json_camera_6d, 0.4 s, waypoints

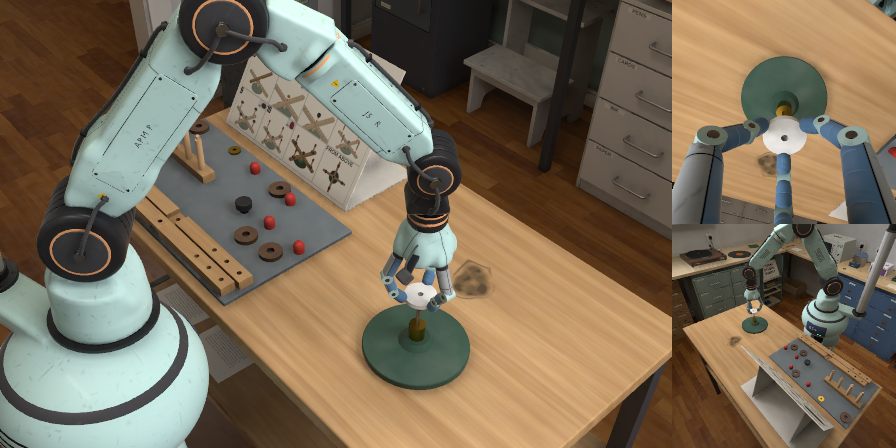R 133 108 1262, 0 76 65, -59 -53 62, 44, tips 0 -28 146, 25 14 146, -29 17 146. Base. Camera 1039, -1 -76 -65
{"arm": {"position": [0.133, 0.108, 1.262], "rotation": [-0.810, 0.385, -0.443, -0.587, -0.526, 0.616], "gripper": 0.044, "thumb": [0.000, -0.028, 0.146], "index": [0.025, 0.014, 0.146], "middle": [-0.029, 0.017, 0.146]}, "base": [0.000, 0.000, 0.000]}

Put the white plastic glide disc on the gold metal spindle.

{"arm": {"position": [0.132, 0.114, 1.264], "rotation": [-0.810, 0.385, -0.443, -0.586, -0.526, 0.616], "gripper": 0.030, "thumb": [0.000, -0.025, 0.145], "index": [0.020, 0.011, 0.144], "middle": [-0.023, 0.013, 0.144]}, "base": [0.000, 0.000, -0.001]}
